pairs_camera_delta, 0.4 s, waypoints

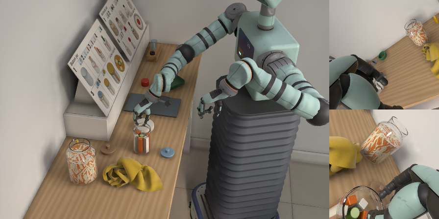R -100 56 1919, -2 79 61, -93 21 -30, 13, tips 13 21 105, 12 58 106, 5 36 62. L 151 19 1521, -2 79 61, 98 -10 16, 25, tips 13 -13 105, 13 -64 105, 5 -37 63. Base. Camera 1383, 2 -79 -61

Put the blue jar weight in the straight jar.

R: position x=+0 y=-6 z=-6 rotation rx=+0.1 ry=+0.1 rz=+0.0 grip=-1 thumb thumb_x=+0 thumb_y=+1 thumb_z=+0 index index_x=+0 index_y=+0 index_z=+0 middle middle_x=+0 middle_y=+0 middle_z=+0 | L: position x=+0 y=+0 z=+0 rotation rx=-0.1 ry=+0.0 rz=+0.0 grip=-13 thumb thumb_x=+0 thumb_y=-12 thumb_z=-2 index index_x=+0 index_y=+12 index_z=-2 middle middle_x=+0 middle_y=+1 middle_z=-1 | base forward=+0 left=+0 turn_left=+0.0
